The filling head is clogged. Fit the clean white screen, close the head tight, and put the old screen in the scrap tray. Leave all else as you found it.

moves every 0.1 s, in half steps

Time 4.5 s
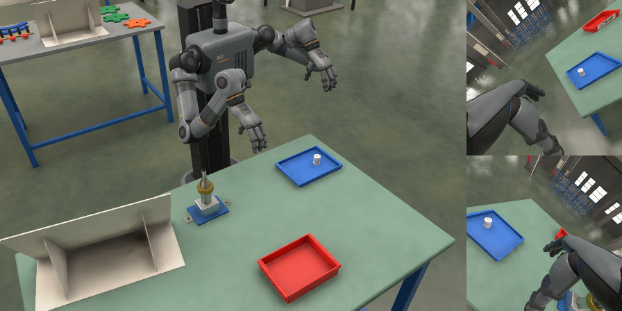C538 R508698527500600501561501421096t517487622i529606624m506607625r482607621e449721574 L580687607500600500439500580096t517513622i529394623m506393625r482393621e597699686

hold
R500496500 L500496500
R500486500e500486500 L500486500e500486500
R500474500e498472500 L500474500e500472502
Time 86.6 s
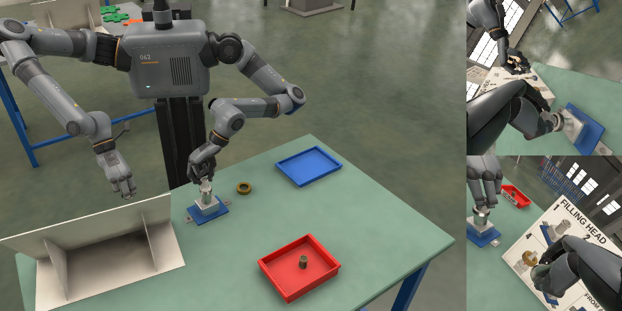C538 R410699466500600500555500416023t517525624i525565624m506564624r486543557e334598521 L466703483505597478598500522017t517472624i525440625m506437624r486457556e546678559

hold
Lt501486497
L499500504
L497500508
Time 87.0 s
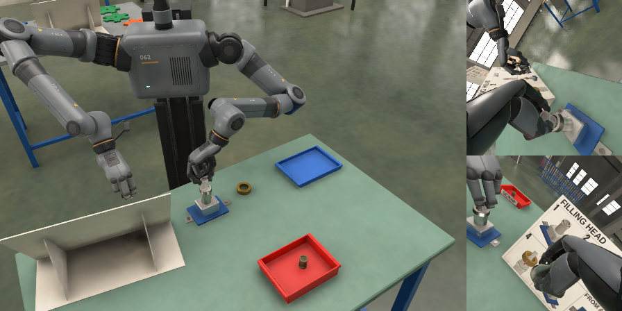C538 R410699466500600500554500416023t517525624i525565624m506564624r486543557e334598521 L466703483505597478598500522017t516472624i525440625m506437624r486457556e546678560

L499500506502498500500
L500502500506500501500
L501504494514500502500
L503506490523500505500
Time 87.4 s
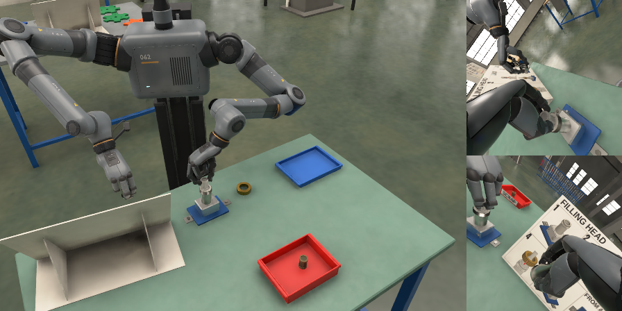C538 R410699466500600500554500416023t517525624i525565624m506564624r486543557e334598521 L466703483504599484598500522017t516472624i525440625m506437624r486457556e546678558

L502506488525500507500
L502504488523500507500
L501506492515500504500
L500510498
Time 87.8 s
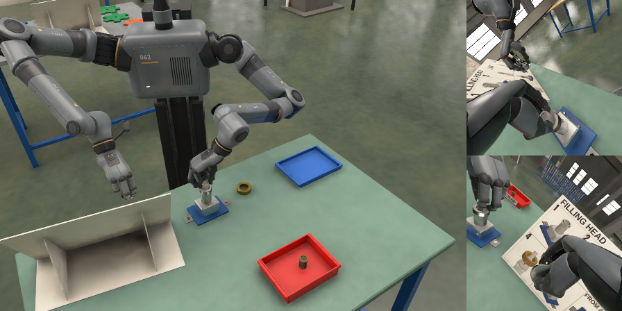C538 R410699466500600500554500416023t517525624i525565624m506564624r486543557e334598521 L467705481500600500598500522017t516472624i525440625m506437625r486457556e544678553

L500512500
L500512500
L500512500
L500512500t503485496m500506497
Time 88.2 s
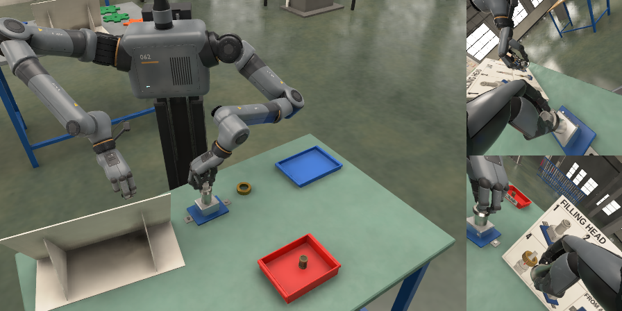C538 R410699466500600500555500416023t517525624i525565624m506564624r486543557e334598521 L467707481500600499598500522017t516472624i525440625m506438624r486457556e544678553

L500500500t503483495m500507497
Lt503482494i499508497
Lt503482495
hold
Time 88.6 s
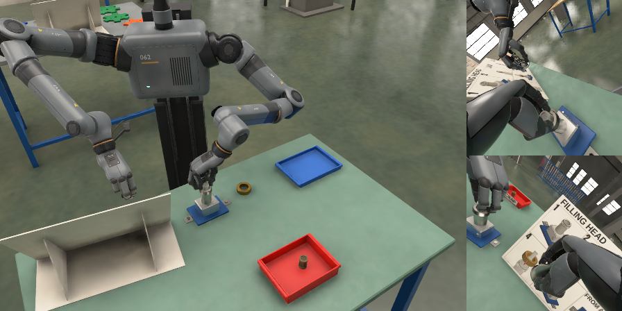C538 R410699466500600500555500416023t517525624i525565624m506564624r486543557e334598521 L467707481500600500598500522017t516472624i525440624m506437624r486457556e544678553

hold
hold
Lt502487497i499507498m500506498
Lt501495499i500502499m500502499
Lt500501500i500499500m500499500
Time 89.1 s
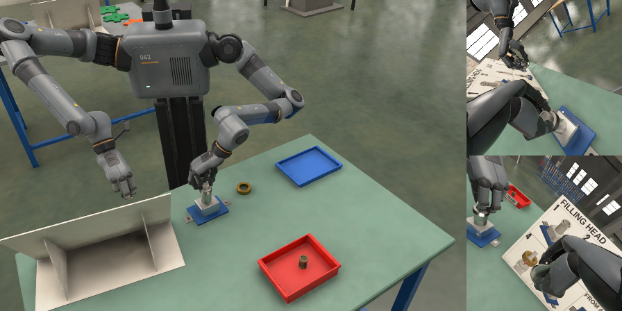C538 R410699466500600500554500416023t517525624i525565624m506564624r486543557e334598521 L467707481500600500598500522018t516473624i525440624m506437624r486457556e544678553

Lt500501500i500499500
Lt500501500i500498500m500498500
R502498502 L500496500t500502500i500497500m500497500
R519498504500498500500 L500482500t500505500i501492500m500494500r500501502
R541500505500496500500 L504464498500498500500t500510499i501487500m500489500r500501505
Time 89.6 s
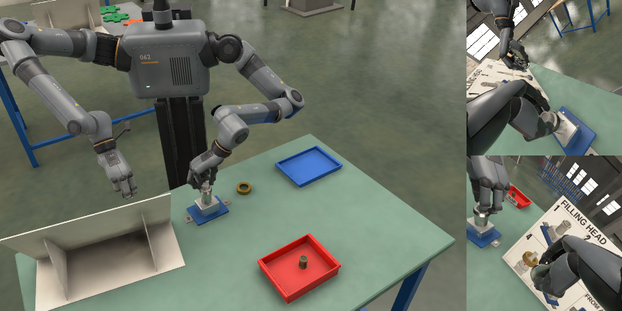C538 R411699466500600500555500417023t517525624i525565624m506564624r486543557e335598521 L466705481500600500598500522025t516476624i525435625m506433624r486458557e544678553

R566500508500494500500 L519446489500494500500t501508500i501488500m500490500r500502506
R586498511500492500500 L536434481500488500500r500502506
R601498513500492500500 L557434470500482500500r500501505
R607500514498490500500e576502452 L572440466500478500500r500500504
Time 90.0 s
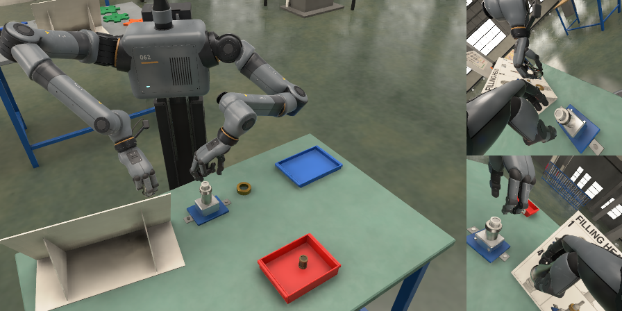C538 R429699469500600500559501420023t517525624i525565624m506564624r486543557e346598511 L474692477500600500595500530044t517484624i526424625m506423624r487460564e547673551

R609500516498490500500e581502455 L578442466500476500500
R607498514500490500500e582506461 L583444471500476500500
R601498515500490500500e576510468 L584446477500474500500
R591498514500492498500e572510477 L585448483500474500500
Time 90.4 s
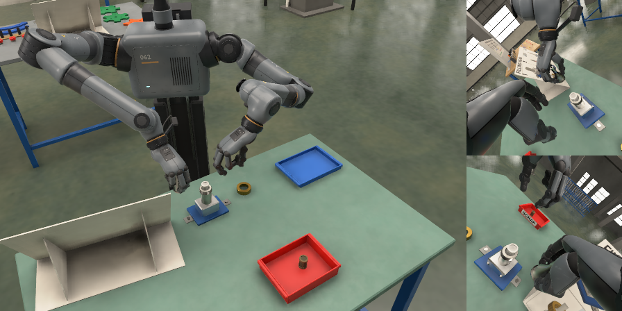C538 R452699472499600500565501424023t517525624i525565624m506564624r486543557e364600503 L492680471500600500588500548044t517484624i526423625m506423624r487460566e551667553

R570498511500494498500 L588450491500474500500
R545498506498496498500 L591452498500474500500
R525498503 L590454508500474498500
R508498503500498500500 L589456515500474500500
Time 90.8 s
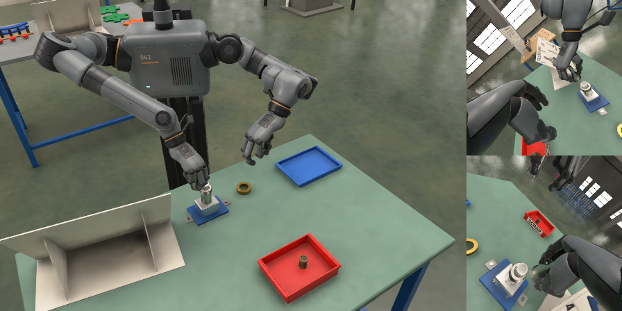C538 R463699474500600500568500426023t517525624i525565624m506564624r486543557e373601500 L512670470500600499577501564044t517484624i526423625m506423624r487460567e556662560

L590460523502472500500
R500498500t501518495i500492498 L590464529502472500500
L589466535500472498500e505502542
L588468541500470498500e503504540
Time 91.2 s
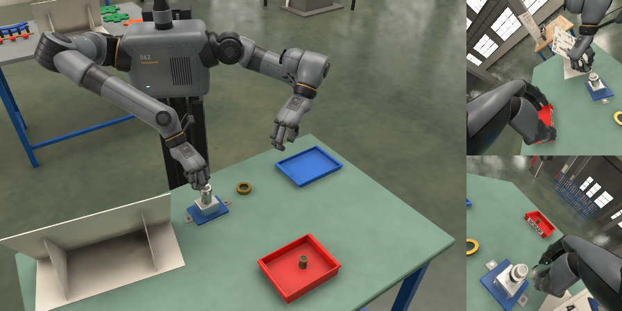C538 R464699474500600500568500427023t517525623i525565624m506564624r486543557e373601500 L529663475499600500563501577044t517484624i526423625m506423624r487460567e558661569

R500500500 L587470545502470500500
L583474550502470500500
L577478552502470498500
L567482552502472498500
